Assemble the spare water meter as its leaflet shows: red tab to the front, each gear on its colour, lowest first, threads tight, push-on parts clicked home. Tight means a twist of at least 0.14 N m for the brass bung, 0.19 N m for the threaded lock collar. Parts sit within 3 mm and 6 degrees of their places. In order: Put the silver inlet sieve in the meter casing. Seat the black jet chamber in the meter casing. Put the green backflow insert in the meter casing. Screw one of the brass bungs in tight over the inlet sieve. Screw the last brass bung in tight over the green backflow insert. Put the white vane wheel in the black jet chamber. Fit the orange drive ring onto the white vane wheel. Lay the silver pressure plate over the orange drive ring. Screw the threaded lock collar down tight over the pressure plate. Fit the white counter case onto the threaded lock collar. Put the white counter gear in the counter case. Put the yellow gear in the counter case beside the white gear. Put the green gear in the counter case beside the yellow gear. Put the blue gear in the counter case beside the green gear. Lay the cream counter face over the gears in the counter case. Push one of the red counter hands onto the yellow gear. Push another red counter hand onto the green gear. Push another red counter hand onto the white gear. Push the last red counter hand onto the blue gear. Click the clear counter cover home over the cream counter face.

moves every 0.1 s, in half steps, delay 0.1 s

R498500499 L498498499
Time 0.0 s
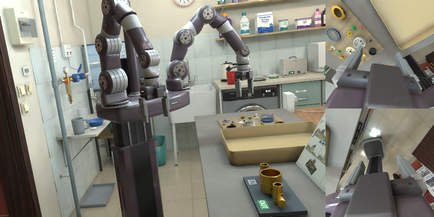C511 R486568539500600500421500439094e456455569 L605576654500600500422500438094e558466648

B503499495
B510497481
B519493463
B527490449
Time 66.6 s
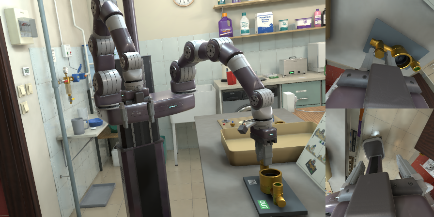C511 R470568524500600500410500457094e447455560 L579612506500600500543500410035e555508553

L499498502500384500500
L499498502500384500500
L499498502500392500500
L499498502500434500500
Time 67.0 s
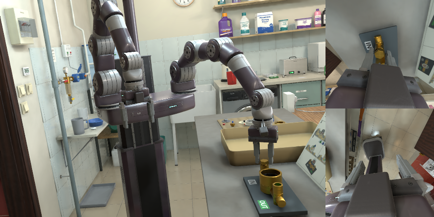C511 R470568524500600500410500457094e447455560 L579612506500600500597500475035e555508553

L499498502500476500478
hold
L499498502
hold
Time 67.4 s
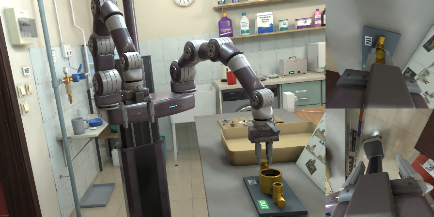C511 R470568524500600500410500457094e447455560 L579612506499600500600501495025e555508553

L499498502501510498500
L499498502499550497500
L499498502498592499500
L499498502498610499500
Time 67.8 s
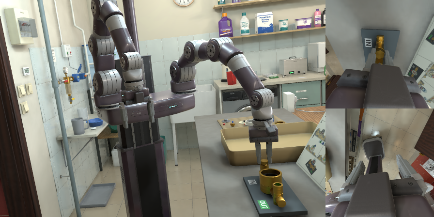C511 R470568524500600500410500457094e447455560 L579612506500600500591500460025e555508553

L499498502498614499500
L499498502498616499500
L499498502498616499500
L499498502498614499500
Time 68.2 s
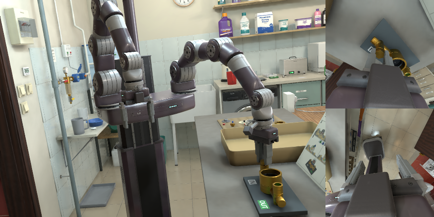C511 R470568524500600500410500457094e447455560 L579612506500600500528500404024e555508553

L499498502498614499500
L499498502498616499500
L499498502497616501500
L499498502497616501500
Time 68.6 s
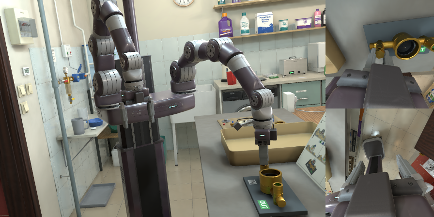C511 R470568524500600500410500457094e447455560 L579612506500600500445500417025e555508553

L499498502498616499500
L499498502498614499500
L499498502500614500500
L499498502500616500500
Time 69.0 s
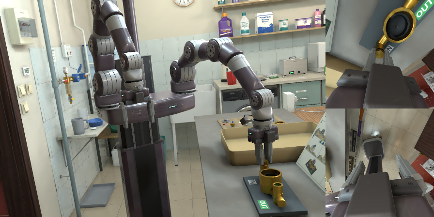C511 R470568524500600500410500457094e447455560 L579612506500600500401500488024e555508553

L499498502498616499500
L499498502500616500500
L499498502500616500500
L499498502497616501500
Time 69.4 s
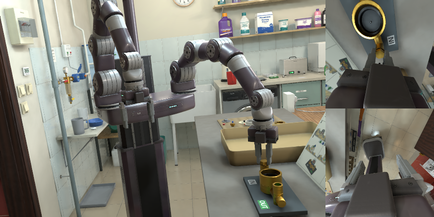C511 R470568524500600500410500457094e447455560 L579612506500600500428500569024e555508553

L499498502499614502500
L499498502500614500500
L499498502498616499500
L499498502498616499500
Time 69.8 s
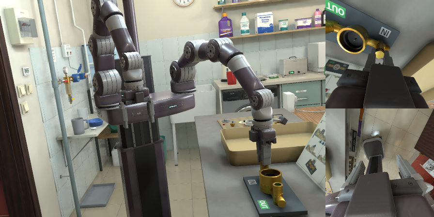C511 R470568524500600500410500457094e447455560 L579613506500600500506500600024e555508553

L499498502500608500500
L499498502500568500500
hold
hold
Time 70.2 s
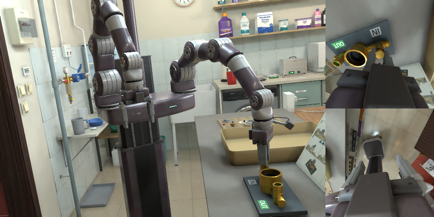C511 R470568524500600500410500457094e447455560 L579613506500600500555500584024e555508553

hold
L499498502500500500511
hold
hold
hold
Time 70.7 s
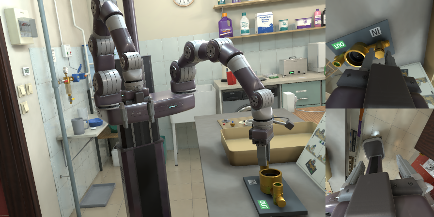C511 R470568524500600500410500457094e447455560 L579613506500600501555500584035e555508553

L499498502498474499500
L499498502500428500500
L499496502500396500500
L499498502500386500500
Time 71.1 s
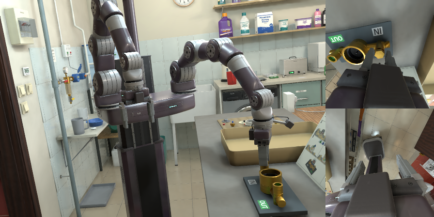C511 R470568524500600500410500457094e447455560 L579613506500600500522500597035e555508553

L499498502500384500500
L499498502500384500500
L497498501500384500500
L496498503500384500500
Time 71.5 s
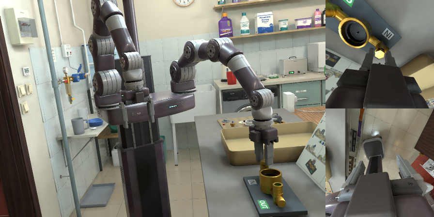C511 R470568524500600500410500457094e447455560 L579612506500600500440500580035e555508553

L499498502500384500500
L499498502499386502500
L499498502499386502500
L499498502502384501500
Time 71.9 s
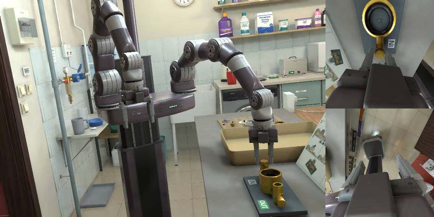C511 R470568524500600500410500457094e447455560 L578612506500600499400500505035e555508553

L499498502502384501500
L499498502500384500500
L499498502500384500500
L499498502500384500500
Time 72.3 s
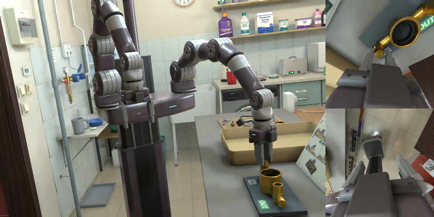C511 R470568524500600500410500457094e447455560 L579612506500600500432500427035e555508553

L499498502500386500500
L499498502500386500500
L499498502500384500500
L499498502500384500500
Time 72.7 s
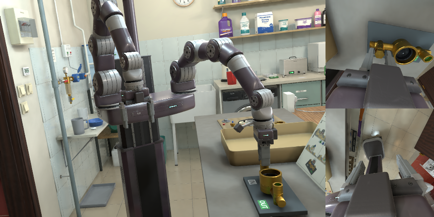C511 R470568524500600500410500457094e447455560 L579612506500600500512500401035e555508553

L499498502500384500500
L499498502500384500500
L499498502498386499500
L497498501498386499500
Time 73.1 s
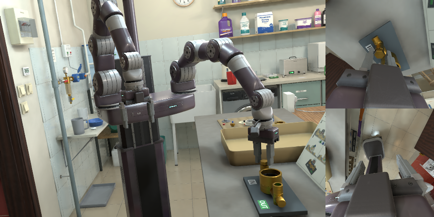C511 R470568524500600500410500457094e447455560 L579613506500600500584500446035e555508553

L497498501500410500500
L499498502500458500500
L499498502500490500478
hold
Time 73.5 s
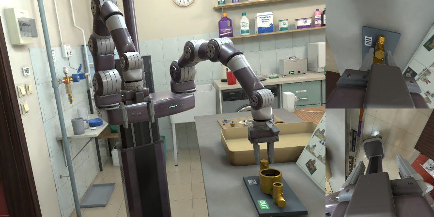C511 R470568524500600500410500457094e447455560 L579613506500600500600500494035e555508553

hold
hold
L499498502500526500500
L499498502500572500500
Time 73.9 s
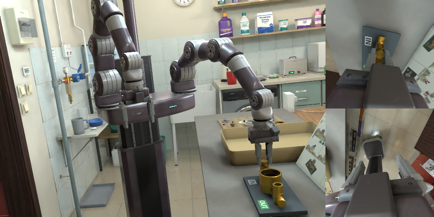C511 R470568524500600500410500457094e447455560 L579613506500600500600500492025e555508553

L499498502500604500500
L499498502498614499500
L499498502498616499500
L499498502500616500500
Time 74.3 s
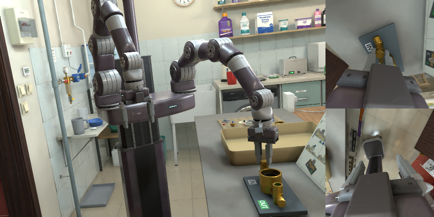C511 R470568524500600500410500457094e447455560 L579613506500600500566500425025e555508553

L499498502500616500500
L499498502498614499500
L499498502498614499500
L499498502498616499500
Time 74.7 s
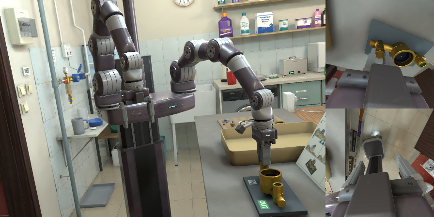C511 R470568524500600500410500457094e447455560 L579613506500600500486500401025e555508553

L499498502498616499500
L499498502498616499500
L499498502498616499500
L499498502498616499500
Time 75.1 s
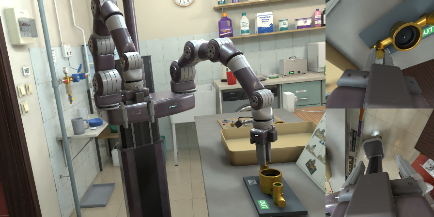C511 R470568524500600500410500457094e447455560 L579613506500600500415500448025e555508553

L499498502497616501500
L499498502499614502500
L499498502500616500500
L499498502498616499500
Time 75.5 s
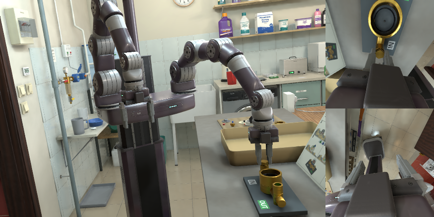C511 R470568524500600500410500457094e447455560 L579613506500600500405500532025e555509553

L499498502498616499500
L499498502500614500500
L499498502498614499500
L499496502498616499500
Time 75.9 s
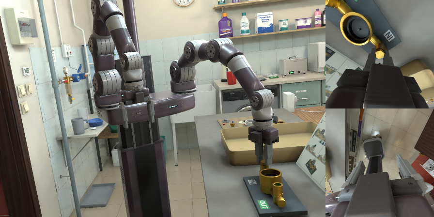C511 R470568524500600500410500457094e447455560 L579613506500600500463500593025e555509553

L499496502500616500500
L499496502498616499500
L499496502498590499500
L499496502500542500500
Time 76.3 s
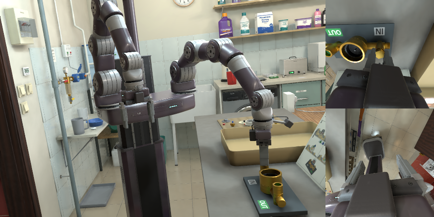C511 R470568524500600500410500457094e447455560 L579613506500600500546500589025e555509553

L499496502500510500500
hold
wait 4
L498494504
hold
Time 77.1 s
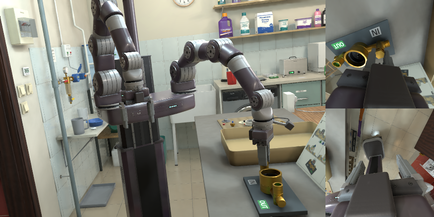C511 R470568524500600500410500457094e447455560 L579613506500600500555500584024e555509553

hold
hold
L498494504500500500511
hold
hold
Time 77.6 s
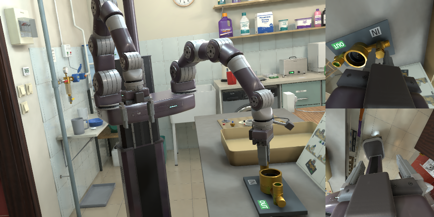C511 R470568524500600500410500457094e447455560 L579613506500600500555500584035e555508553

hold
L499500502500492500500
L500500500500456500500
L499500502500418500500
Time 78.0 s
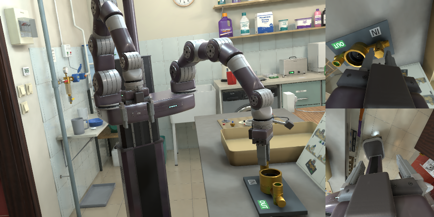C511 R470568524500600500410500457094e447455560 L579612507500600500549500587035e555508553

L499498502500400500500
L497498501500396500500
L497498501500396500500
L499498502500396500500
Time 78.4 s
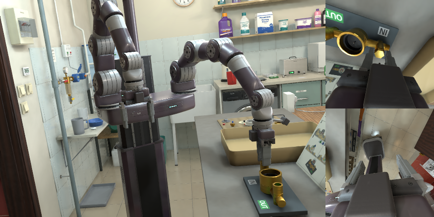C511 R470568524500600500410500457094e447455560 L578613506500600500477500597035e555508553

L499498502500396500500
L499498502500398500500
L499498502500398500500
L499498502500396500500
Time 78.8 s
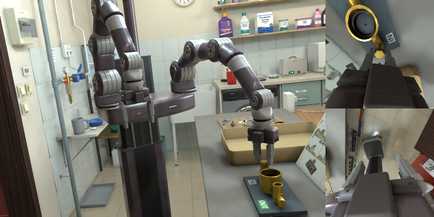C511 R470568524500600500410500457094e447455560 L579613506500600500415500553035e555508553

L498498504500396500500
L498498504499396502500
L499498502499396502500
L499498502502396501500
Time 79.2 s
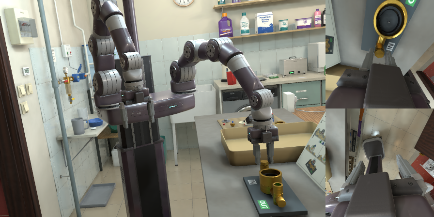C511 R470568524500600500410500457094e447455560 L578613507500600499403500477035e555508554

L497498501502398501500
L497498501500404500500
L499498502500440500500
L499498502500478500478
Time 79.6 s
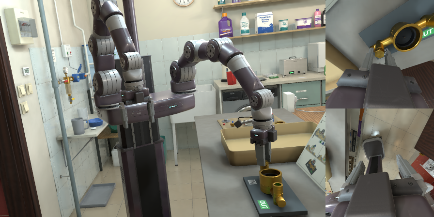C511 R470568524500600500410500457094e447455560 L578613506500600500442500419035e555508553

hold
hold
hold
L499498502500508500500
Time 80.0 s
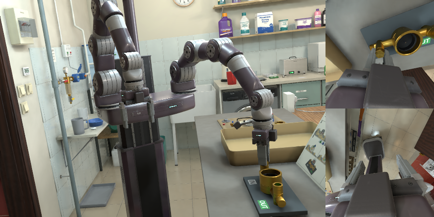C511 R470568524500600500410500457094e447455560 L578613506500600500445500416025e555508553

L499498502500550500500
L499498502498594499500
L499498502498614499500
L499498502500618500500
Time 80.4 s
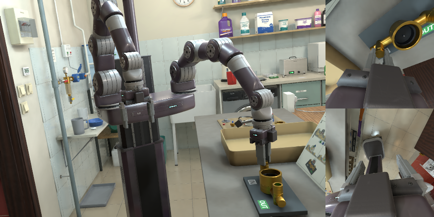C511 R470568524500600500410500457094e447455560 L578613506500600500413500450025e555508553

L499498502500618500500
L499498502498616499500
L497498501500616500500
L497498501500618500500
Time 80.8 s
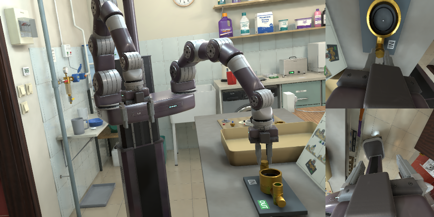C511 R470568524500600500410500457094e447455560 L579613506500600500407500536025e555508553

L497498501498618499500
L497498501500618500500
L496498503500618500500
L496498503497618501500
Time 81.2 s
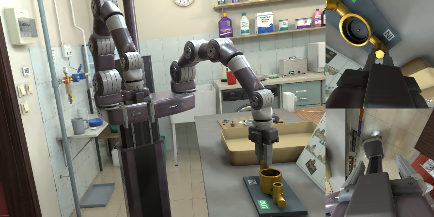C511 R471568524500600500410500457094e447455560 L579613506500600500469500595024e555508553

L496498503500616500500
L496496503500608500500
L496496503500568500500
L496496503500526500500
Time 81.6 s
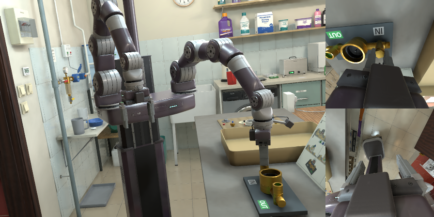C511 R471568524500600500410500457094e447455560 L579613506500600500547500588024e555508553

hold
hold
L496496503500500500511
hold
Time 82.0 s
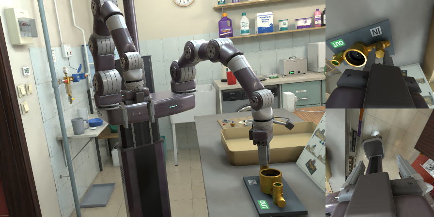C511 R471568524500600500410500457094e447455560 L579613506500600500552500586024e555508553

hold
L499498502
L501494503
L501472503
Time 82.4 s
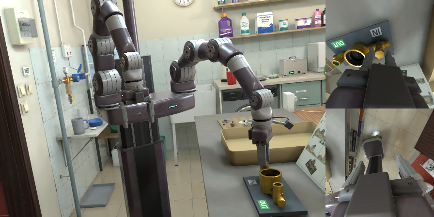C511 R470568524500600500410500457094e447455560 L578613506500600500552499586035e555508553

L501452512
L510454550500492500500
L522470592500480500500
L528486616500462500500
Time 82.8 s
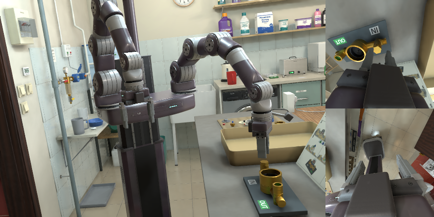C511 R470568524500600500410500457094e447455560 L580604513500600500548500588035e556497560

L531500627502446501500
L532506629502430501500
L532506629502418501503
L532506629502410501500
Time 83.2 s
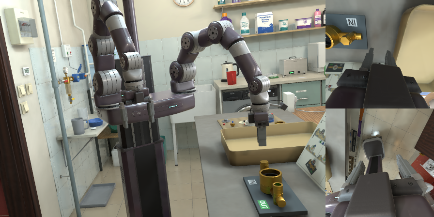C511 R470568524500600500410500457094e447455560 L588604540500600499506501600036e562489574

L532506629503406499500
L530506628503404499500
L530506628503402499500
L532506629502400501500
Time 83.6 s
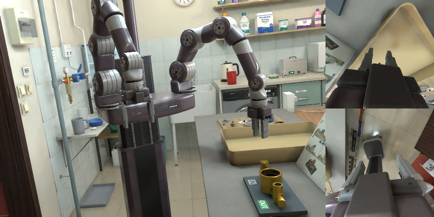C511 R470568524500600500410500457094e447455560 L595606567500600499440501580039e570486588

L532506629502400501500
L528506629503400499500
L522506631503402499500
L518506631503406499500
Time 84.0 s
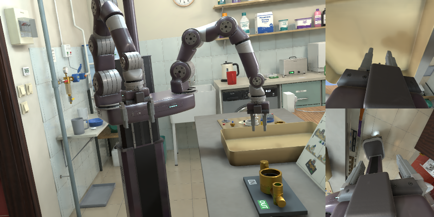C511 R471568524500600500410500457094e447455560 L603607595500600499402500518039e576486606

L512506633504406502500
L505506633504406502500
L499506632503408499500
L492506633503408499500
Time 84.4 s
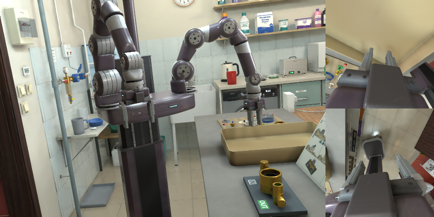C511 R471568525500600500410500457094e447455560 L606609623500600499413499451039e578487625

L485506634502408501500
L481506632504406502500
L482506630504404502500
L482508630502404501500
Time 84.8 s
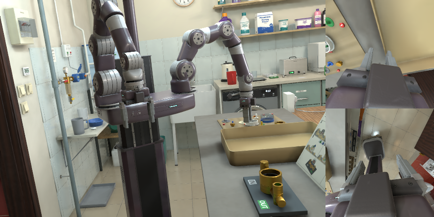C511 R471568525500600500410500457094e447455560 L603611651500600499465499406039e576490644

L483508633503404499500
L481508632504408502500
L482510630504418502500
L483514629502434501500
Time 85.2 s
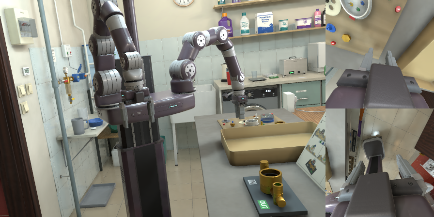C511 R470568525500600500410500457094e447455560 L600613680500600498533499405039e571496661

L483518620503452499500
L488528588504472500500
L493536553504486500500
L497524523
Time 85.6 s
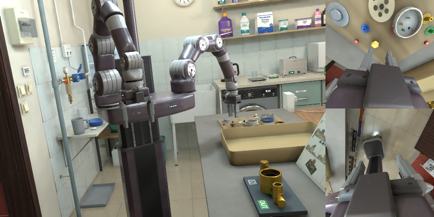C511 R470568525500600500410500457094e447455560 L598618701500600499559499420038e569506671

L499508506
hold
L498498499500500500500
hold
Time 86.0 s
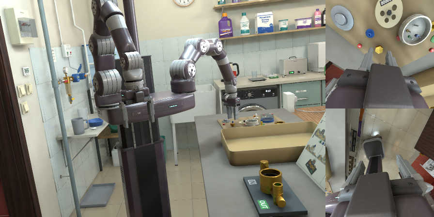C511 R470568525500600500410500457094e447455560 L598620703500600500560500420038e569507672

hold
hold
L499498497
L498498495
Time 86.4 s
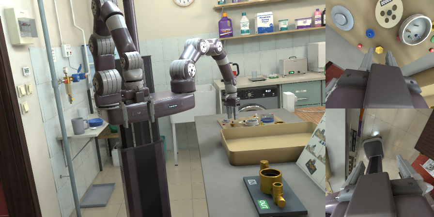C511 R470568525500600500410500457094e447455560 L598620703500600500561500420038e569507672

L499500493
hold
hold
L498500499
L496510498
